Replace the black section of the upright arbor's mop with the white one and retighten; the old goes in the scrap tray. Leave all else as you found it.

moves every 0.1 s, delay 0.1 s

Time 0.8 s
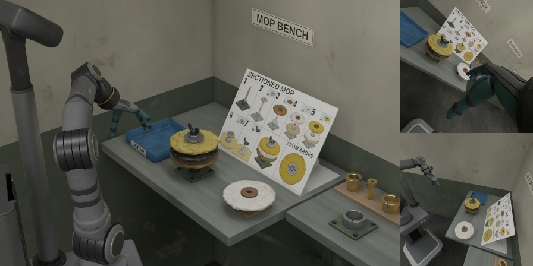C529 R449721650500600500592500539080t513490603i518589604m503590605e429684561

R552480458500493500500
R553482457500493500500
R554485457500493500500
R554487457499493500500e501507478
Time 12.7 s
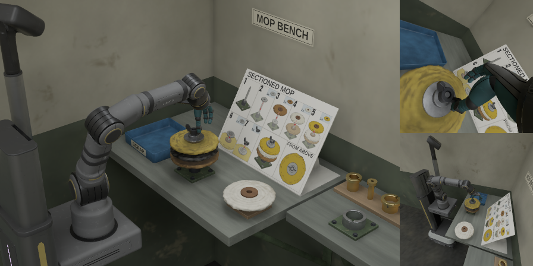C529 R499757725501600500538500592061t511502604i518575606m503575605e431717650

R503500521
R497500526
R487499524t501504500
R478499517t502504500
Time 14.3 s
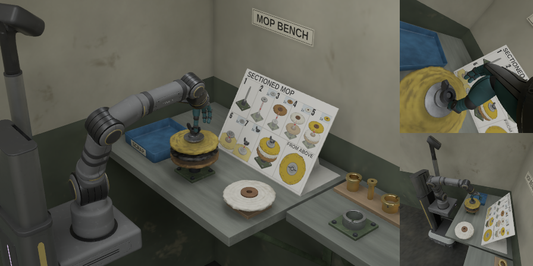C529 R498756725500600500538500592064t517499604i518575606m503575605e432717650

R486500525t496505500
R476499517t499505500
R471499504t502505501
R472500491t504504501
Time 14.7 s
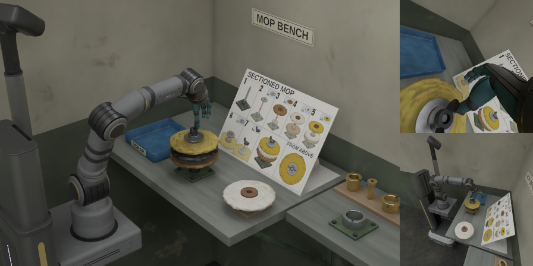C529 R496756734501600500538500592062t508501604i518575606m503575605e431716655

R480500480t506503501
R490500472t506500501
R504500472t506498500
R516500475
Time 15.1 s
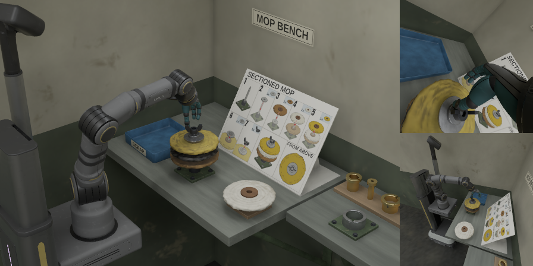C529 R489756729501600500538500592056t511507605i518575606m503575605e426716648

R525500486t502496500
R530499497t499496500
R527499511t497496500
R521499521t495498499
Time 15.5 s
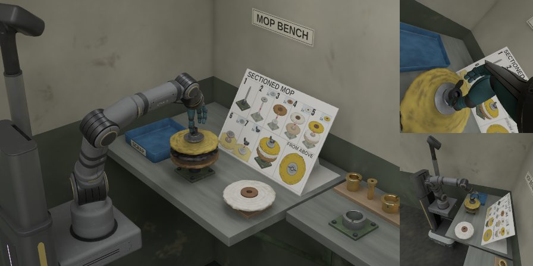C529 R495756723500600500538500592059t518504605i518575606m503575605e428717648

R508500527t494501499
R496500529t495504500
R484499524t497505500
R475499515t499505500
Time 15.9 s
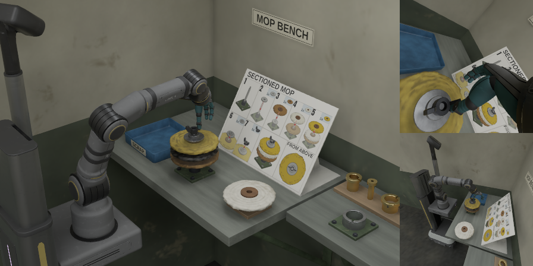C529 R499756731500600500538500592063t511499604i518575606m503575605e433716655

R472500502t502505501
R473500490t504504501
R481500479t506503501
R491500472t507500501
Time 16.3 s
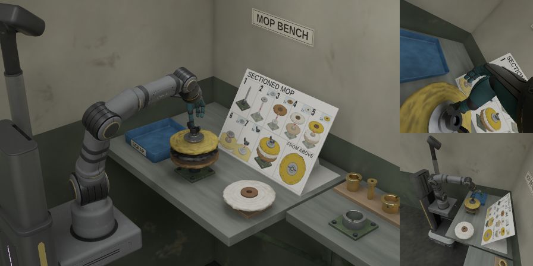C529 R491756733501600500538500592057t507505604i518575606m503575605e428715653

R506500472
R518500476t504496500
R526500487e513502503
R530499499t499495499e518501512
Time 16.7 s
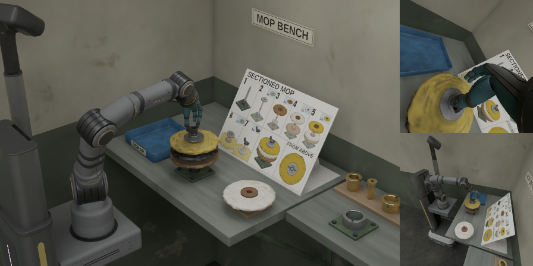C529 R490755724501600500538500592055t516507605i518575606m503575605e426717646

R526499512t496495499
R519499523t494498499
R507499528t494501500
R494500529t495503500
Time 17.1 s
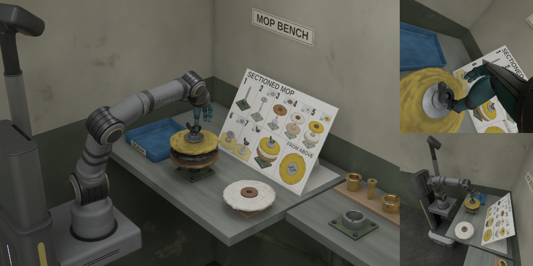C529 R499755726500600500538500592064t516499604i518575606m503575605e432717651

R482500523t497504500
R474500514t500505500
R472500500500500500500
R474500488t504503501
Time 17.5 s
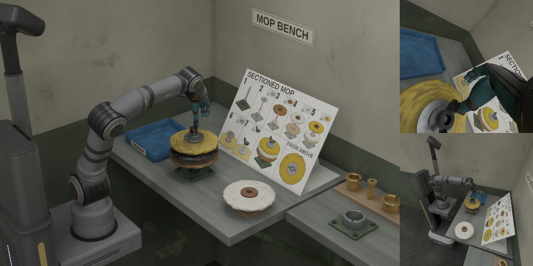C529 R495755734501600500538500592061t508501604i518575606m503575605e431715655

R483500477t506502501
R494500471t504500501
R508500473t502499500
R519500479
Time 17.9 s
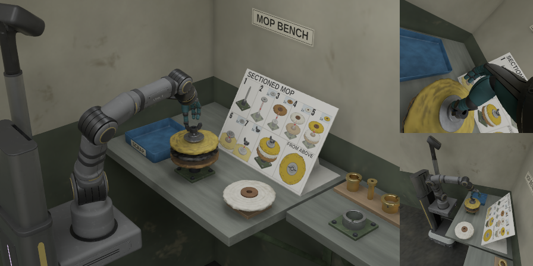C529 R488755728501600500538500592058t513505605i518575606m503575605e426716648

R524499489
R523499498
R518500504
R513500506
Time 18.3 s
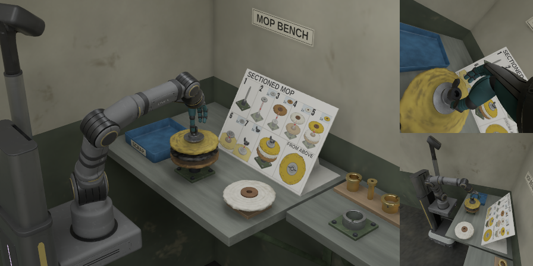C529 R495755723500600500538500592059t513503604i518575606m503575605e428717648

R508500505
hold
hold
hold
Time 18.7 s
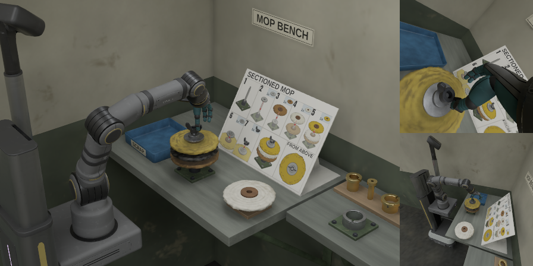C529 R498755725500600500538500593059t513503604i518575606m503575605e431717650

R496500494t499502500m500499500
R489501488t499506500i500496500m500495500
R481503486
R476505489t500505500m500495500
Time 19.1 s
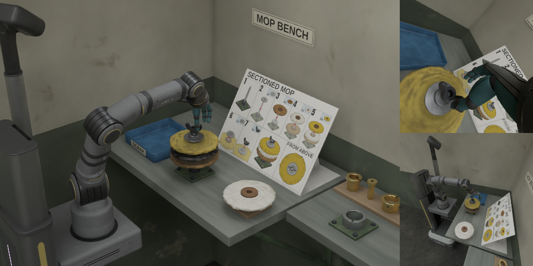C529 R497755723501600500538500592057t513505604i518574606m503574605e429717649

R481505494t500505500i500496500m500495500
Rt500505500i500496500m500495500
R497502500i500496500m500495500
Rt500504500i500495500m500495500
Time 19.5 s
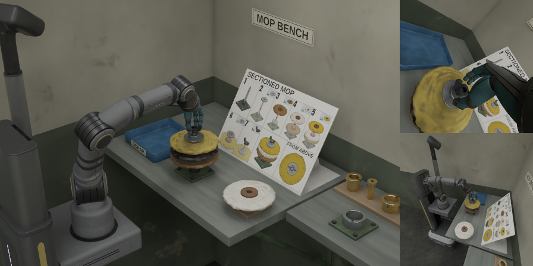C529 R490757720501600500538500592045t513511604i518569606m504568605e425717643

Rt500504500i500495500m500495500
Rt500504500i500495500m500495500
Rt500504500i500494500m500495500
Rt500504500i500494500m500495500
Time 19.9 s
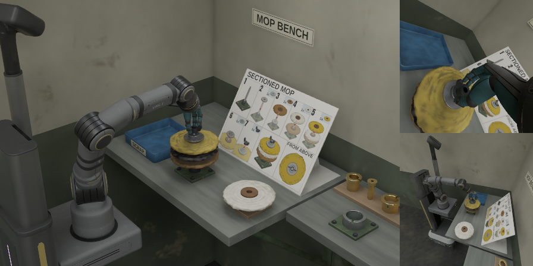C529 R490757720501600500538500592034t513516604i518564606m504562605e425717643

Rt500504500i500494500m500495500
Rt500504500i500494500m500495500
Rt500504500i500494500m500495500
Rt500504500i500493500m500495500
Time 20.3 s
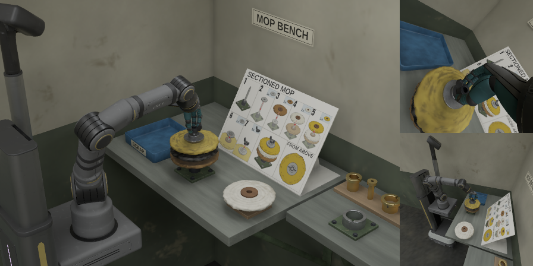C529 R490757720500600500538500592024t513520604i518556606m504556605e425717643

Rt500504500i500493500m500499500
Rt500502499i500497499m500498499
Rt501508498i500494497m500496498
Rt501512497i499492497m500495498
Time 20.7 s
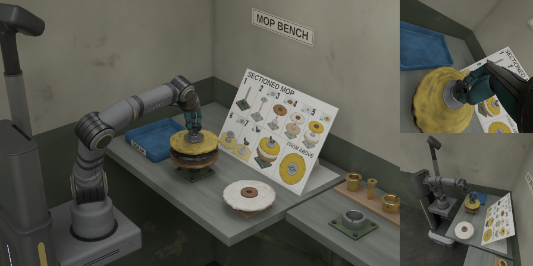C529 R490757720501600500538500592019t513521605i518552606m504554606e425717643

R501499499500497500500
R501498499500493500500m500495498
R501497500500490500500i500492497
R501496500500489500500t500512497i500490497m500494498
